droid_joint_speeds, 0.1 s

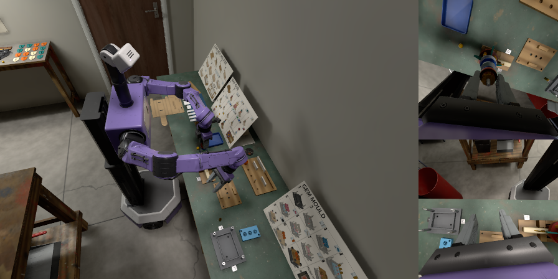R joints 139 43 24 89 -9 -127 44, 431 -404 205, -53 -19 -82, -33 94 0, 49. L joints 90 -12 106 70 -46 -133 -33, 425 -159 230, 0 0 -100, 29 -96 0, 37. Torso joints 729. Base. Camera 296 -880 1171, 13 61 -78, 99 -16 4

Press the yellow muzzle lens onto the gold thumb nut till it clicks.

[0.00, 0.00, 0.00, 0.00, 0.00, 0.00, 0.00, 0.48, 0.34, -0.08, 0.03, -0.22, 0.36, -0.11, 0.02, 0.61, 0.000, 0.000, 0.000, 0.00]
